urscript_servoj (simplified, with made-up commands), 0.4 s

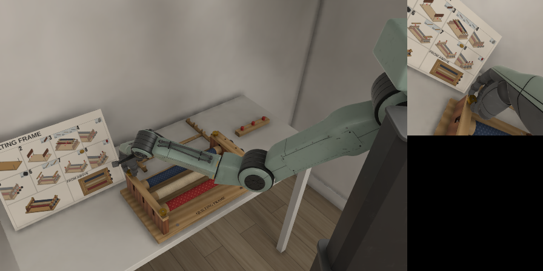R joints -79 37 61 -29 -71 49, 302 697 945, 3 3 -100, 84 54 4, 8, tips 13 43 147, 33 73 150, 5 67 148, -14 52 68. Torso joints 744. Base. Camera -599 397 1871, 77 4 -63, 8 -100 4
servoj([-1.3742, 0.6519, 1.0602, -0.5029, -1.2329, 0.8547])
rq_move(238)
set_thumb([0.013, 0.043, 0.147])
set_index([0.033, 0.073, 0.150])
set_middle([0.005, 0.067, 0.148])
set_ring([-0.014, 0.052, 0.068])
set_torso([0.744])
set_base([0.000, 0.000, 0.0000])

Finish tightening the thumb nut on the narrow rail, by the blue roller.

servoj([-1.4009, 0.6965, 0.9808, -0.5772, -1.2801, 1.0117])
rq_move(255)
set_thumb([0.033, 0.079, 0.130])
set_index([0.027, 0.049, 0.140])
set_middle([0.007, 0.056, 0.142])
